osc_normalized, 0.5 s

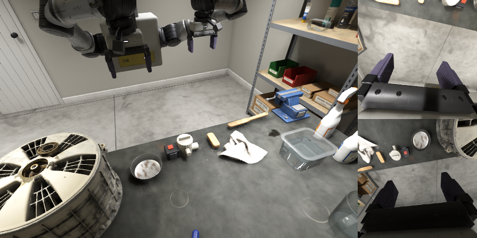R 616 -52 1258, 0 0 -100, 0 -100 0, 94. L 405 269 1222, 0 0 -100, 0 -100 0, 94. Base. Camera 1147 -58 1468, -75 20 -63, 30 95 -5

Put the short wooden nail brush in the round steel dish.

[0.000, 0.000, 0.000, 0.000, 0.000, 0.000, -1.00, 0.000, 0.000, 0.000, 0.000, 0.000, 0.000, -1.00, 0.668, -0.004, 0.182]
